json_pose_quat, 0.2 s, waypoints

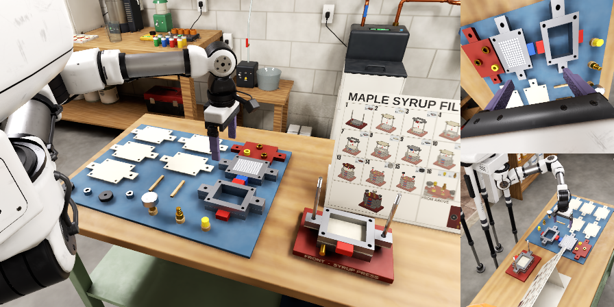R 732 -44 140, 1 0 -100, -100 0 -1, 100. Base. Camera 130 -317 567, 76 32 -57, 37 -93 -3
{"arm": {"position": [0.732, -0.044, 0.140], "rotation": [0.003, -0.707, 0.707, -0.001], "gripper": 0.100}, "base": [0.000, 0.000, 0.000]}

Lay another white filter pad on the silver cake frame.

{"arm": {"position": [0.748, 0.012, 0.121], "rotation": [0.004, -0.710, 0.704, 0.004]}}
